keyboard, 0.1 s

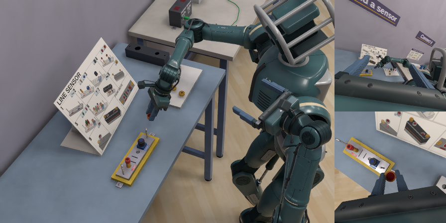R -138 1263 1192, -41 90 -13, -32 -1 95, 28. L 187 856 862, -65 7 75, 73 -20 65, 110. Base. Camera 1388, -4 72 69, 100 6 0

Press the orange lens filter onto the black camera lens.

R> a10 r3 s18 q1 x28
